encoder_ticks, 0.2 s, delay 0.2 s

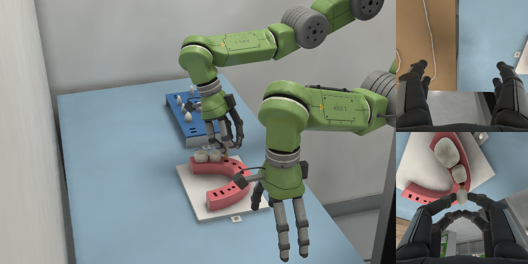R joints -17 -5 65 33 147 135 -87, 439 -10 920, -31 21 -93, -56 -83 0, 16, tips 18 -16 146, 18 16 146, -18 6 142, -18 -6 142. L joints 30 -19 72 59 58 -146 127, 426 398 988, 0 0 -100, 14 -99 0, 126, tips 18 74 147, 18 -74 147, -18 -74 147, -18 74 147. Torso joints 806. Base. Camera 666 1193 1677, -10 -86 -51, -99 13 -2
1854,1988,2793,2424,3723,3589,1061,16,18,-16,146,18,16,146,-18,6,142,-18,-6,142,2390,1830,2868,2719,2713,386,3488,126,18,74,147,18,-74,147,-18,-74,147,-18,74,147,806,0,0,2048

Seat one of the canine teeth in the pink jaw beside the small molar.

1855,2004,2728,2438,3764,3524,1094,1,18,-4,142,18,1,140,-18,2,141,-18,-2,141,2390,1830,2868,2719,2713,386,3487,126,18,74,147,18,-74,147,-18,-74,147,-18,74,147,806,0,0,2048
